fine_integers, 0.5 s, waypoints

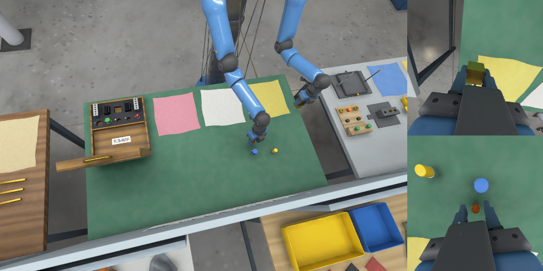R 645 -17 50, 20 6 -98, 28 -96 0, 40. L 479 298 106, 0 0 -100, 1 -100 0, 38. Base. Camera 934 -450 1166, -32 13 -94, 20 98 7
64498,-1695,5041,-30635,-4366,-3220,4033,47928,29787,10615,31379,177,-61,3761,0,0,0

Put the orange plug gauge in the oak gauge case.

64479,-1763,3741,-30628,-4363,-3253,33,47898,29774,10778,31380,178,-56,2765,2,20,3
